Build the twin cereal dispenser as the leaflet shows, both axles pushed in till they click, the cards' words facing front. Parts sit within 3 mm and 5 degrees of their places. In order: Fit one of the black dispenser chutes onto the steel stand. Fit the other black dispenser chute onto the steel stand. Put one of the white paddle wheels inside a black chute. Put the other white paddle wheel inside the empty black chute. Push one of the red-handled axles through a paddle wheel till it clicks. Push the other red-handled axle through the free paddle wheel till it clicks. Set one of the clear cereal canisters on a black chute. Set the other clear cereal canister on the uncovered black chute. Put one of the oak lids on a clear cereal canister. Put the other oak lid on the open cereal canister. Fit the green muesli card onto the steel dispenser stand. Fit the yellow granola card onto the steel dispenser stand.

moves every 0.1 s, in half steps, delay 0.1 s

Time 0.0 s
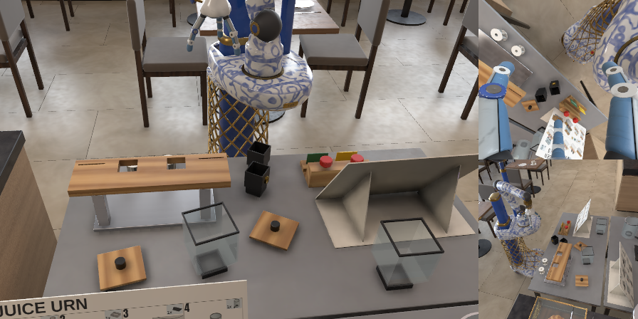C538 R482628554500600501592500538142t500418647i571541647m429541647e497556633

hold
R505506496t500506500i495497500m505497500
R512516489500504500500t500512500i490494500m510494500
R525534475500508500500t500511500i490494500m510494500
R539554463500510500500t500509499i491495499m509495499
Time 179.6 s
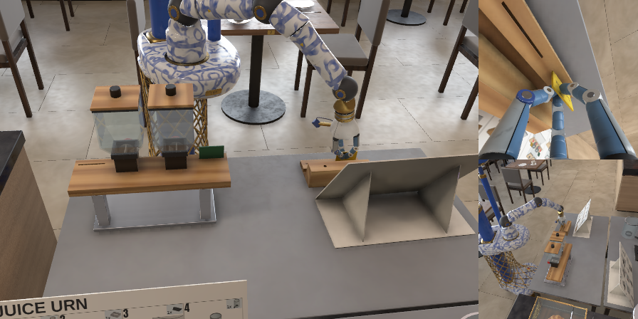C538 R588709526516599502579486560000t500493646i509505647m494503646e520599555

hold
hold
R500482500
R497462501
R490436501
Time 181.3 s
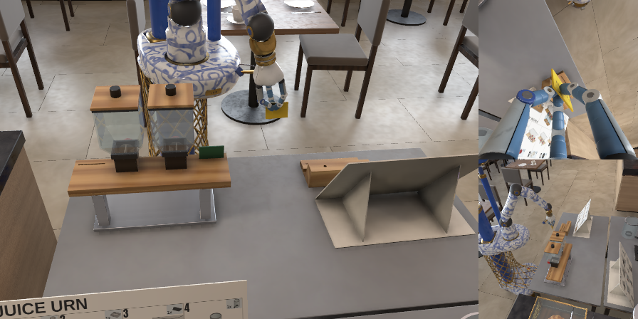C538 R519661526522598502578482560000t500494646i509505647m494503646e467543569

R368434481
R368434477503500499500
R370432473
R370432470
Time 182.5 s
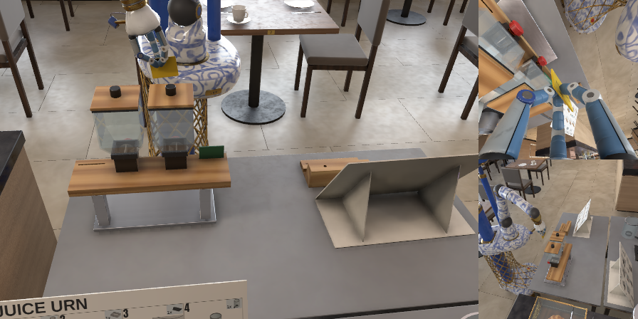C538 R439618504527596503577477560000t500494646i509505647m494503646e445539578

R375444440501500498500
R373458435501500498500
R374474430499500497500
R378496431499500497500
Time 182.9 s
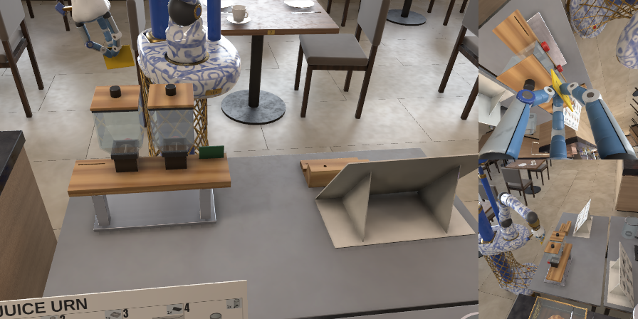C538 R417609493528596504576475560000t500494646i509505647m494503646e435546566

R389518440499500497500
R409560457
R429602470
R450628471498502499500
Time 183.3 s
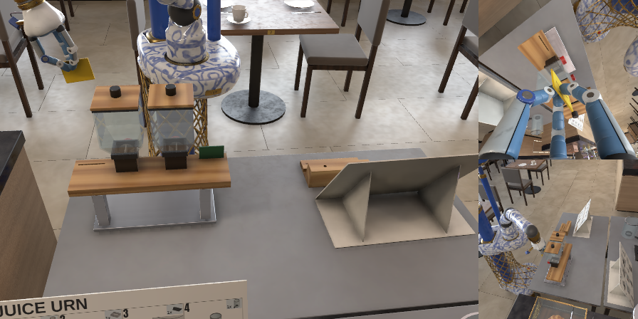C538 R395616482530595504576474560000t500494646i509505647m494503646e420565549

R465640466
R475644468
R487644475
R507632488
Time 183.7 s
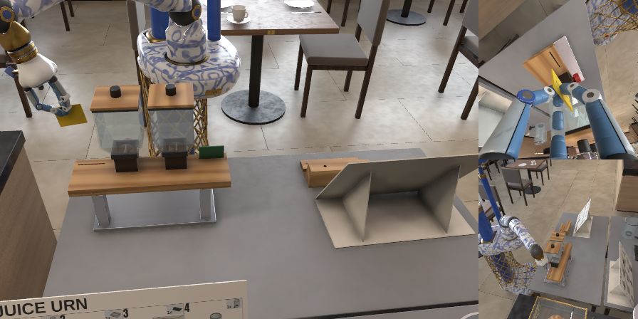C538 R389645476531595504576473560000t500494646i509505647m494503646e413579543

R525614497
R534580502e517494492
R530546505
R518518502
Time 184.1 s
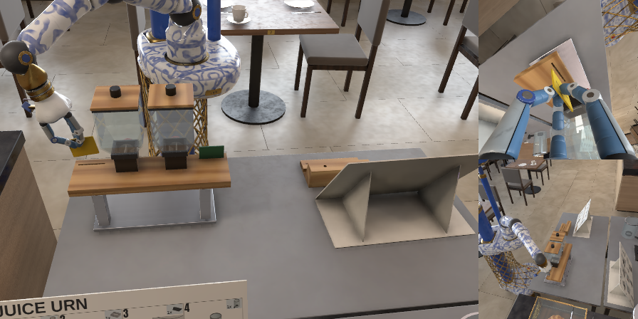C538 R394666475531595504576473560000t500494646i509505647m494503646e414583540

hold
R500500500
hold
hold
R500500500
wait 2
R500500500503500499500
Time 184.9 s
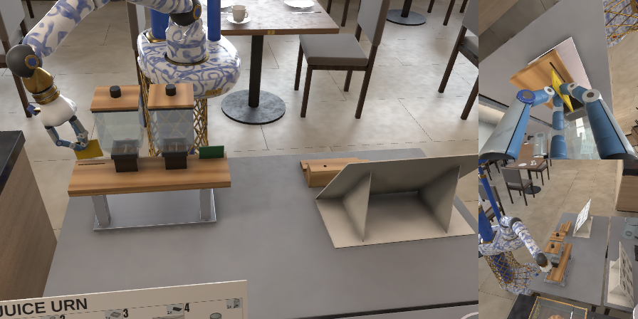C538 R395667475530595503576474560000t500494646i509505647m494503646e415581540

R500502500504498500500
R501506498506496501500
R503508499508496503500
R504510500508496503500
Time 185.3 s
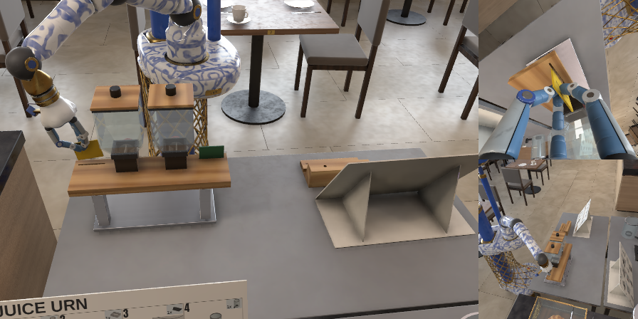C538 R395668475530595507575472560000t500494646i509505647m494503646e415583539

R504508500506496501500
R501508498
R501508498502498501500
R501508498
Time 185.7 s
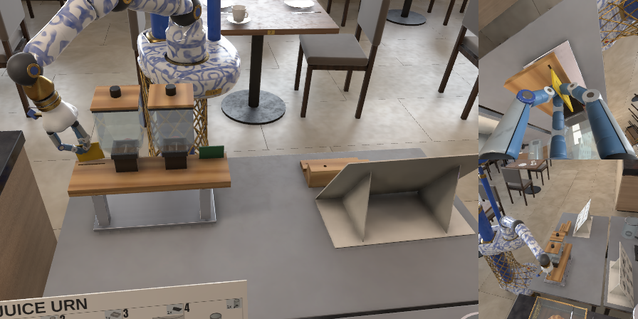C538 R396670475529595511574471561000t500494646i509505647m494503646e416587536

R501510498
R499510497
R498510499
R496508500
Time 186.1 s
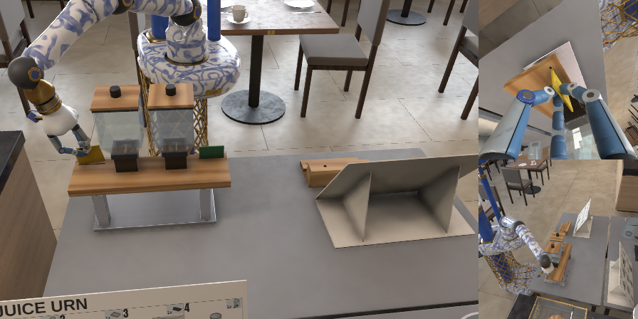C538 R396673475528595512574471561000t500494646i509505647m494503646e416589536

R493506500501500503500
R496504500500500504500
R500504500497500508500
R502504501498500511500
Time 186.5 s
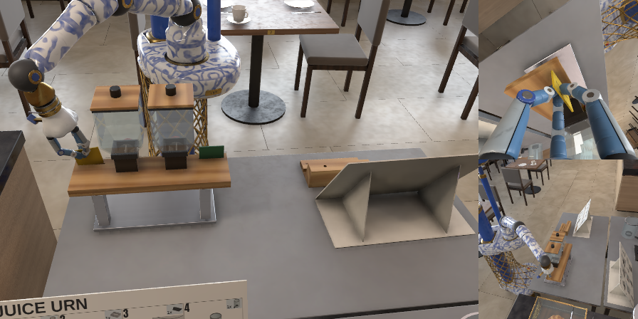C538 R395674475525596511575473561000t500494646i509505647m494503646e416588536

R506506501499500513500
R506506501499500513500
R506504501500500512500
R506504501499500509500
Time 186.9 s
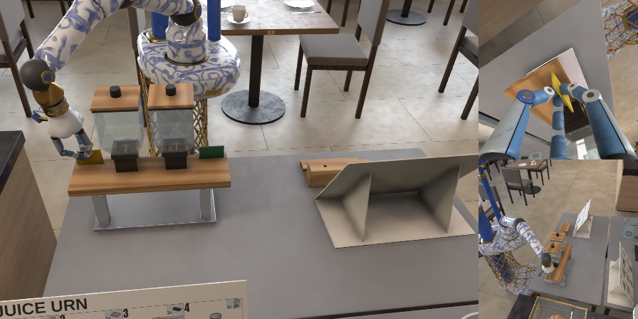C538 R396675475517598510577480561000t500494646i509505647m494503646e420584536

R504506500
R502506501
R500506500
hold
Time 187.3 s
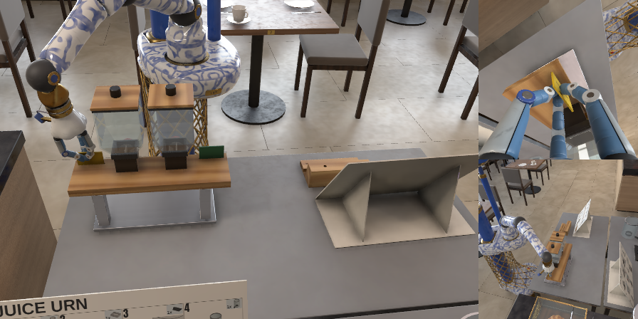C538 R396676475515598510577482561000t500494646i509506647m494503646e421583536

R500500500
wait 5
Rt500511494i484490490m514492491
Rt500504498i494496497m505497497
Rt500499500i501500500m499500500
Rt500499500i501501500m499501500
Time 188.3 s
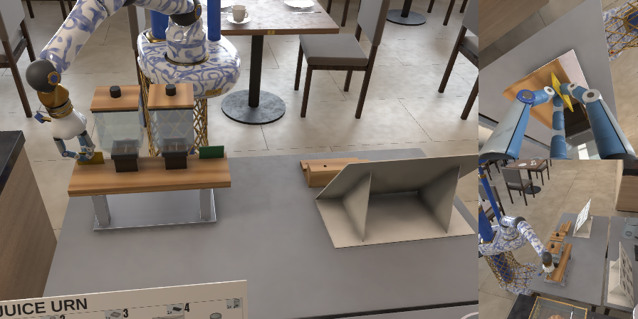C538 R396676475515598510577482561000t500494646i509506647m494503646e421583536

Rt500498500i501501500m499501500
Rt500498499i501501499m498501499
Rt500494500i504502499m495503500
Rt500487500i510505499m489507500
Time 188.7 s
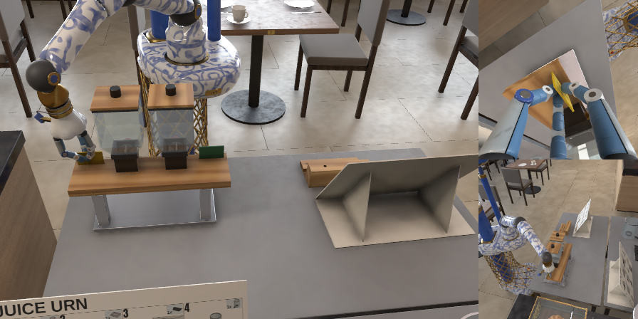C538 R396676475515598510577482561005t500491646i511507647m492504646e421583536

Ri508504500m490506501
Ri505502500
hold
hold
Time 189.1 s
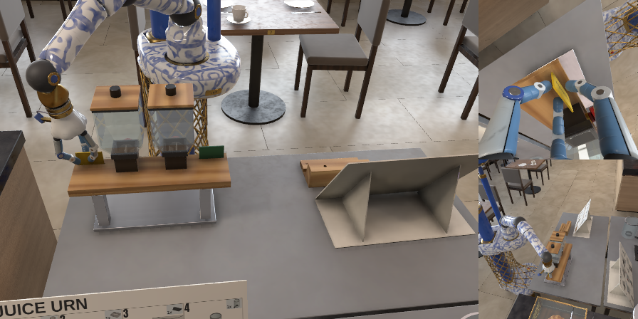C538 R396676475515598510577482561027t500479646i519511646m482510646e421583536

hold
hold
R500488500
R500474500
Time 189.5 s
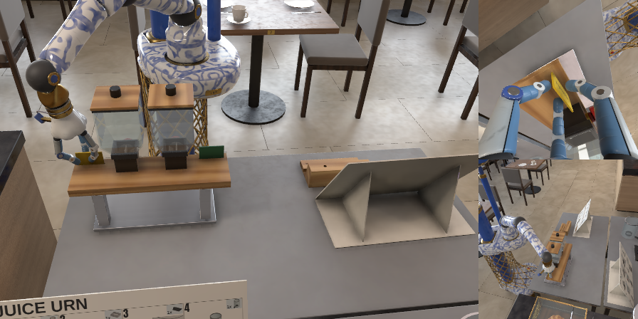C538 R396676475515598510577482561028t500478646i519511646m481511647e421583536

R496454500
R491436499
R485428498
R478428498
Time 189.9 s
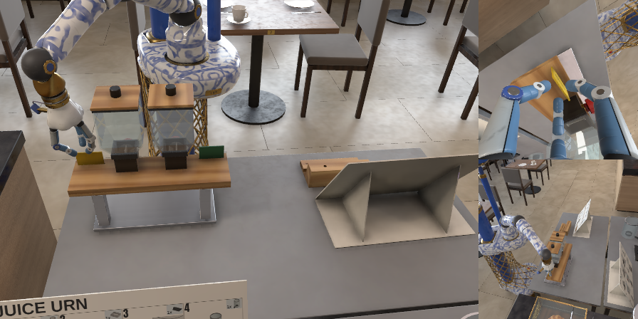C538 R395667475515598510577482561028t500478646i519511646m481511647e422579537

R473432497
R475436498
R482450498
R489468498
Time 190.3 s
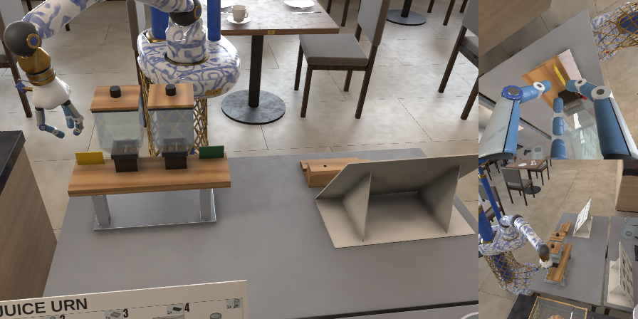C538 R390653474515598510577483561028t500478646i519511646m481511647e420578539

R494484499
hold
hold
hold
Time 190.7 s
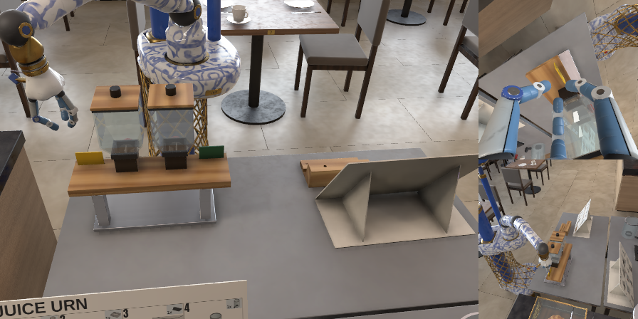C538 R389648474515598510577482561028t500478646i519511646m481511647e419580539

hold
hold
hold
hold
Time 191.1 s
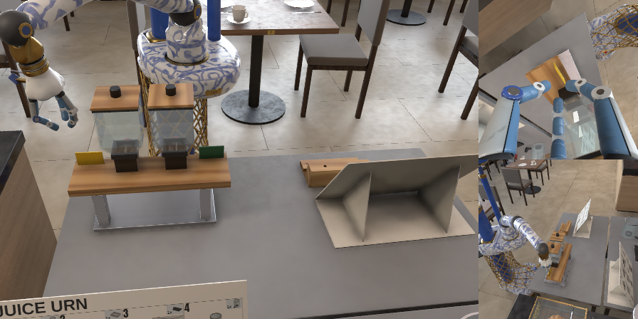C538 R389648474515598510577482561028t500478646i519511646m481511647e419580539

hold
hold
hold
hold
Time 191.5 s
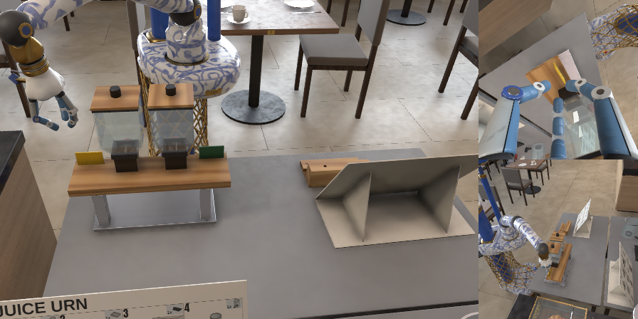C538 R389648474515598510577482561028t500478646i519511646m481511647e419580539

done
